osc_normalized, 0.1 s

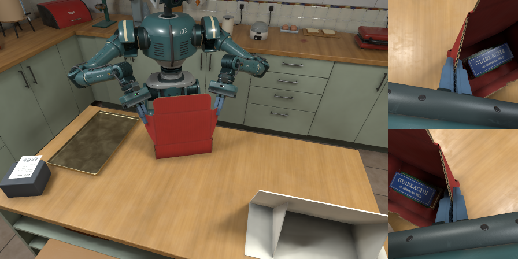R 554 -149 182, 47 33 -82, 59 -81 1, 2. L 550 139 185, 47 -34 -81, -59 -81 0, 2. Base. Camera 1371 -95 778, -77 13 -63, 17 99 0

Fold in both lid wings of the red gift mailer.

[-0.027, 0.052, 0.000, -0.008, -0.018, -0.235, 1.00, -0.025, -0.051, -0.006, -0.003, -0.016, 0.219, 1.00, 0.000, 0.000, 0.000]
